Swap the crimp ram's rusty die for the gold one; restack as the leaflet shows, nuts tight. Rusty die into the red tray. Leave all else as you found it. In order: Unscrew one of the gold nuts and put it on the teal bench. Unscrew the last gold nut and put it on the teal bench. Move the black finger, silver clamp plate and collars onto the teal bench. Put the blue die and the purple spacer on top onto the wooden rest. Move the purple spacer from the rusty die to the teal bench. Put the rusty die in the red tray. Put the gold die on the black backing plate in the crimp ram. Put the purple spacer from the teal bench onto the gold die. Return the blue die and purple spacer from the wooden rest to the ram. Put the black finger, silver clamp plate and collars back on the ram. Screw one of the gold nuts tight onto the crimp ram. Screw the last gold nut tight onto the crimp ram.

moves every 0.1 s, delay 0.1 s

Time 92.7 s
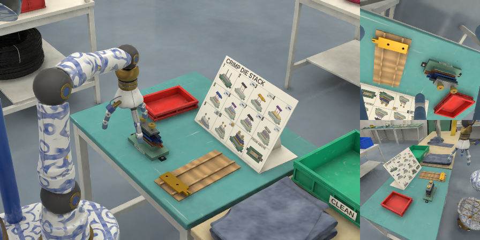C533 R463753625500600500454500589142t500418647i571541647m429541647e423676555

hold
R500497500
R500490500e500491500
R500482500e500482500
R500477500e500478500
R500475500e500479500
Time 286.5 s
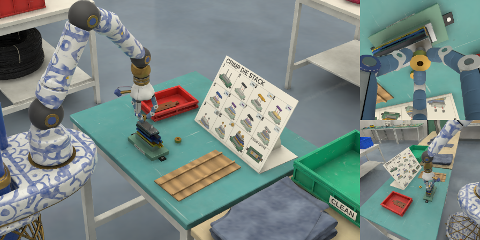C533 R468789696501600500539500592021t500481647i517508646m484509646e429669652

R500500503501558500500
R500500503501558500500
R500500503501558500500
R500500502501558500500
R500500502501557500500
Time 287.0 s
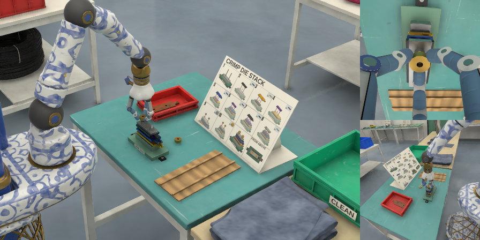C533 R467789696500600500600500509021t500482646i515508645m482510646e425669657

R500500502501557500500t501509496i488497495m513493494
R500500501500558500500
R500500501500558500500
R500500501501557500500
R499500501501558500500
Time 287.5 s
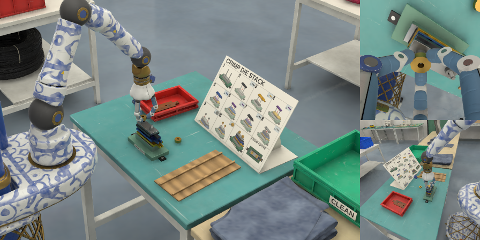C533 R468789696500600500554500416021t500483646i516509646m483512646e421669662

R499500501500558500500t501507497i488497495m512491494
R499500501500558501500
R498501501501558501500
R498501502500544500500t501507497i486498494m512489494
R498500502500521500500
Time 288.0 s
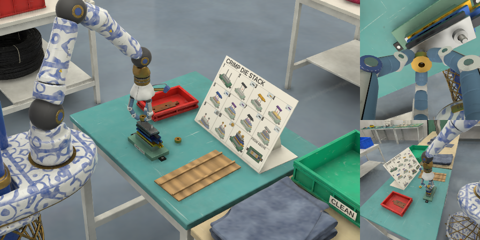C533 R468789696500600501452501412021t500483646i517509646m484512646e416670667

hold
hold
R500500500500500500500t501507497m510489494
hold
R499500501
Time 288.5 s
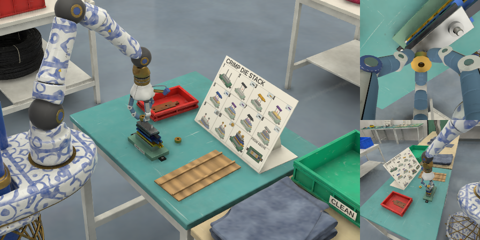C533 R468789696501600500442501419021t500483646i516509646m483511646e415670668

hold
R500500500500500500500i485499494
hold
hold
hold
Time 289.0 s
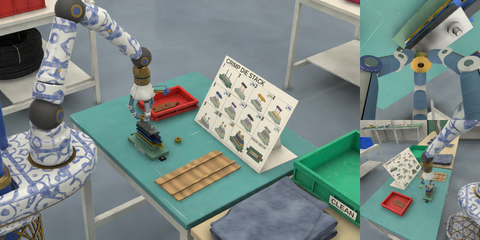C533 R468789696501600500441501419021t500483646i515510646m482510646e415670668

R500500500500500500500
hold
Ri488498494
hold
hold
R498500502500498500500t500504498i494499498m507495497
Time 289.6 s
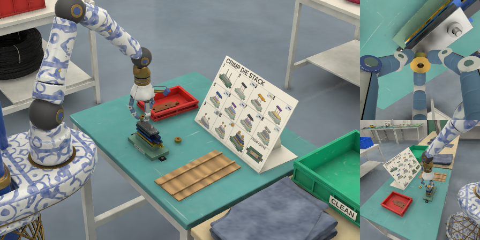C533 R468789696501600500441501419021t500483646i515510645m482510646e415670668

R497500503500492500500t500501500i499500500m501500500
R497500503500472500500t500499500i500501500m499500500
R498501501499451499500t500498500i500500499m498501500
R499501500499442499500i500499499m497502500
R500500500500441500500t500497500i501499499m497502500
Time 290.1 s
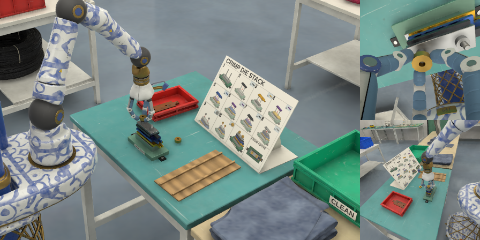C533 R468789696501600500489500401026t500481646i517514646m481510646e417670666

R500499500500441500500t500494500i504499500m497502500
R501499499500440500500i505500500m499501500
R500500499500441500500i503500501
R501500499499441500500
R501500499499440500500
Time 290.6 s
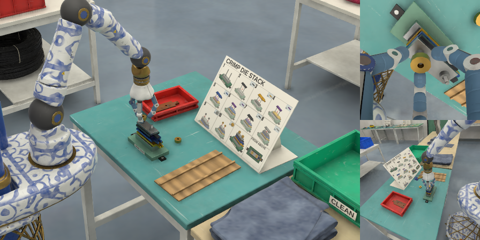C533 R468789696501600500585500447034t500475646i522513646m478512646e421669660

R500500500500441500500
R500500500500441500500
R500500499499441500500
R501500499499441500500
R501500499500440500500
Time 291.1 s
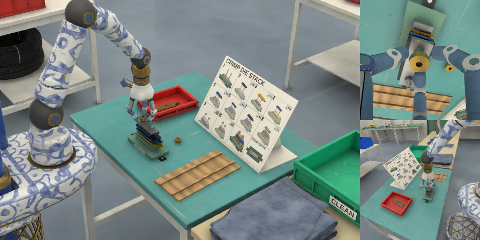C533 R468789696501600500578500562034t500475646i522513647m478513646e426669655

R500500499500441500500
R500500499499441500500
R500500500499441500500
R500500500499441500500
R500500499499441500500
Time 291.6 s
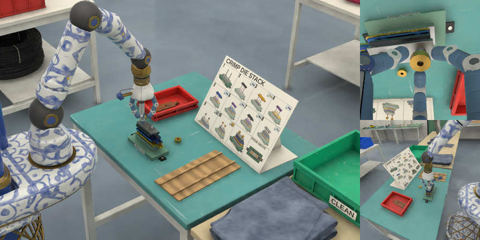C533 R468789696501600500489500599034t500475646i522513647m478513646e430669651

R500500499499440500500
R501500499500441500500e512503486
R501500499500441500500
R500500499499441500500
R500500500499441500500
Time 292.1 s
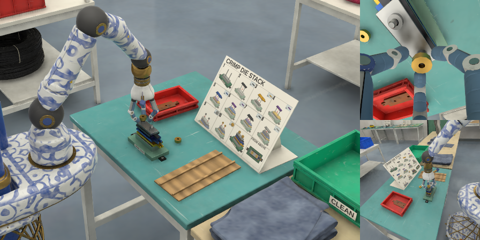C533 R468789696501600500406500533034t500475646i522513647m478513646e436670645

R500500500499441500500
R501500499500445500500
R500500499500466500500
R500500500500488500500
hold
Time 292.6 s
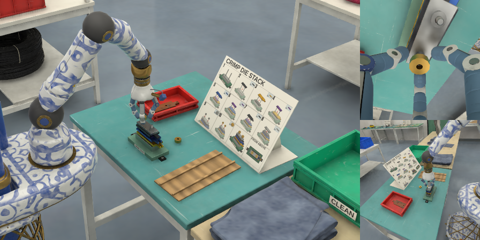C533 R468789696501600500414501450034t500475646i522513647m478513647e441673640

hold
R500499500500502500500t500503500i498498500m502499500
R500499500500503500500t500505500i496497500m504498500
R500500500500504500500i496497500m504498500
R500500499500505500500t500505500i495497500m500500499
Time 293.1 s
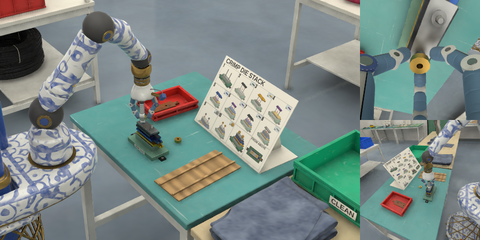C533 R468789696501600500412501452028t500479646i519511647m480512647e441673640

R500500499500508500500t500501499i497498498m504498498
R500500500500514500500t500504498i494497497m508495497
R500500500501530500500t500503498
R500500500501546500500t500504498i495498498m507494497
R500499500501554500500t500505498i494497497m508493496
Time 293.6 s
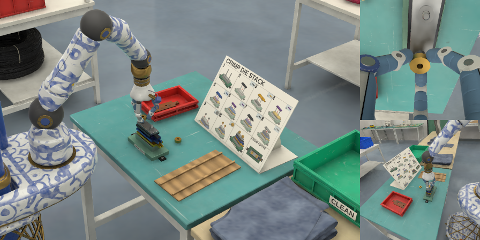C533 R468789696500600501401501486023t500481646i516509646m481513646e440672641

R501499500500557500500i492497496m509492495
R501499500500559500500t500506497i491496495m509491495
R501499500501559500500t500506497i489496495m510491495
R501499500501558500500m509491495
R501499501501558500500
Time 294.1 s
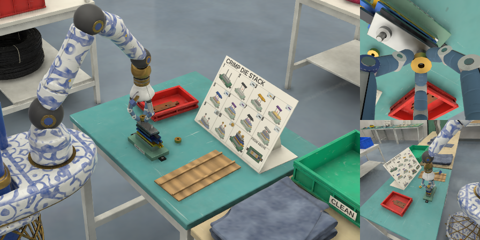C533 R468790695500600501450500587022t500482645i517508646m483512646e433670648

R501499501500558500500i488497495
R501499500500558500500m507492496
R501499500501558500500i487498495m507493496
R502499500501559500500
R502499500501559500500
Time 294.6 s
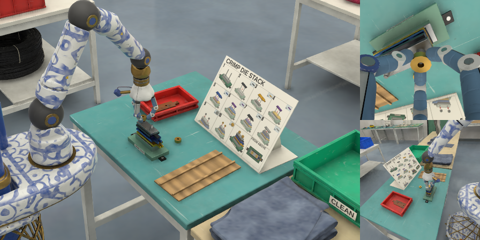C533 R467790696500600500545499589022t500482645i518507646m483510646e429669652

R502499500500558500500
R502499500500558500500
R502499500501559500500
R501499499501558500500
R501499499500558500500
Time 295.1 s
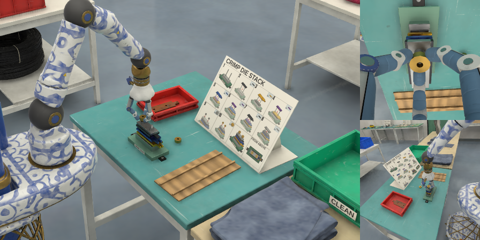C533 R468790696500600501600500500022t500481645i517507646m483509646e425669657

R501499499500558500500
R501499499500559500500
R500500499500558500500t501508497i488499495m509496496
R500500499500558500500
R500499499501558500500
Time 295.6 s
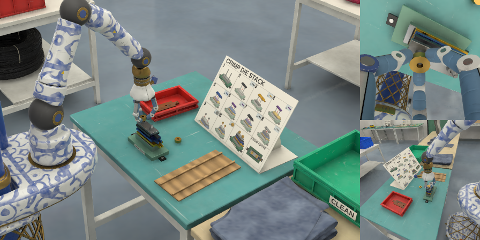C533 R468790696500600500545500411022t500481645i516507645m482509646e420669662

R500499499501559500500
R499500499500559501500
R499500499500554501500
R499499500500534500500
hold
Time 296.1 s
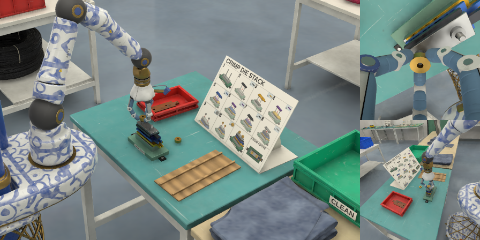C533 R468790696501600501447501415022t500481645i516508646m482510646e416670667

hold
hold
Rt500503499i494499497m505497498
R499500500500494500500t500499500i499500500m501500500
R499500500500473500500i501500500m499500500
R499499499499452500500t500499500i501501500m498501500
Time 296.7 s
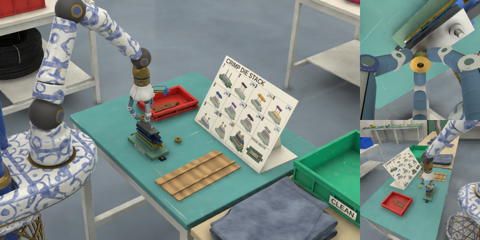C533 R468790696501600501450501413024t500480646i517508646m482510646e415670668

R500499499499442499500t500498500i501501500m498502500
R500500500500440500500t500498500i502500500m498502500
R500500500500441500500t500498500m499501500
R501500500500441500500i502501500
R500500500499441500500t500498500i502502500m499500500
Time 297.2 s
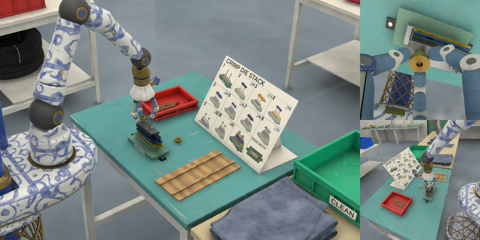C533 R468790696501600500553500415029t500478646i520510646m479512646e420669663

R500499499499441499500i502502500m499501500
R500499499500441500500t500498500i501502500
R500500500500441500500t500499501
R501500500500440500500t500499501
R501500500499440500500i501501500
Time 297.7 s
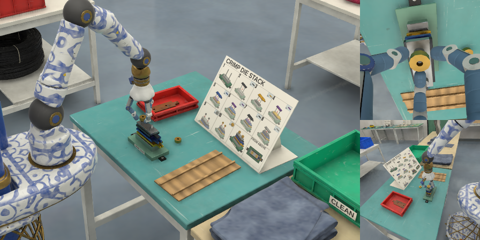C533 R468790696501600500599499511033t500475646i521512646m479513646e424669658

R500500499499441500500
R500500500499441500500
R500500500499441500500
R500500500500441500500
R500500499500441500500
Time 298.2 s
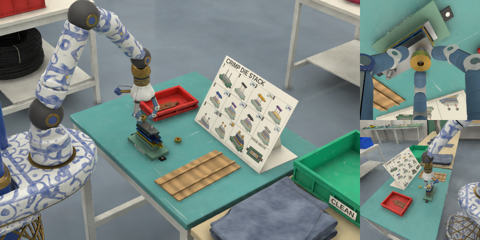C533 R468790696501600500523499597034t500475647i522513646m478513646e429669652

R501500499499441500500
R501500500499441500500
R500500500499441500500e511503487
R500499499499440500500
R500500499499441500500
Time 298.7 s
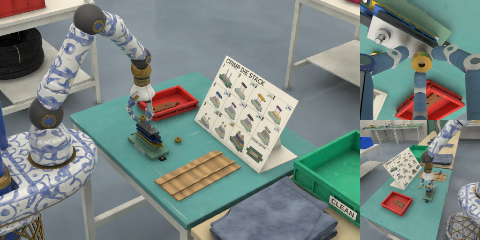C533 R468790696501600500430500571034t500475647i522513646m478513646e434670648

R500500500500441500500
R500500500500441500500
R500500499499441500500
R500500500499445500500
R500500500500466500500
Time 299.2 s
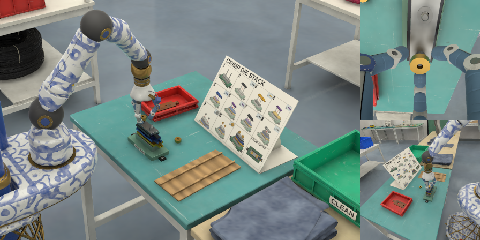C533 R468790696501600500405501468034t500475647i522513646m478513646e440672641

R500500500500488500500
R500500500
hold
Rt500503500i498499501m501499501
R500500500500501500500t500506500i496498501m503498501
R500500500500502500500i496498500m504498500
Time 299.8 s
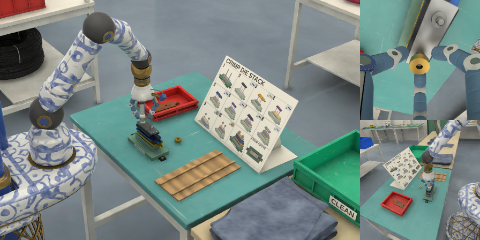C533 R468790696501600500414501450034t500475647i522513646m478513646e442673639

R500500500500504500500t500505500i495497500m501499500
R500500500500505500500t500502499i497498498m503498498
R500500500500508500500t500504498i494496497m508495497
R500499500500515500500i495497497m508495497
R500499500501530500500i497498499m505495498
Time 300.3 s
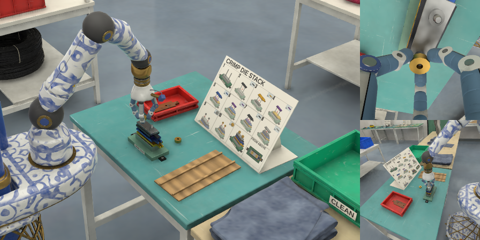C533 R468790696500600500409500457024t500481646i516509646m481512647e441673640

R500499500501545500500t500504498i496498498m506494497
R500499500501554500500t500505498i494498498m507493497
R501499500500557500500i493497497m508492496
R501499500500558500500t500506497i491496496m508491495
R501499500501559500500t500507497i490495495m510490494
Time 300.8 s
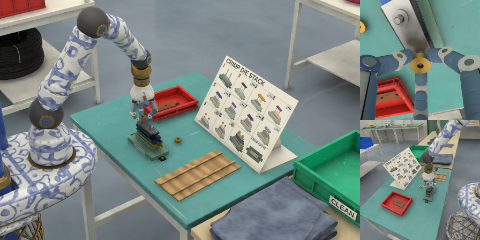C533 R468790696500600500407500538023t500482646i516509646m482513647e436671645

R501499500501559500500i489495494
R501499500500558500500t500507497
R502499500500558500500
R502499500501559500500m509490495
R502499500501558500500i488496495m508490495
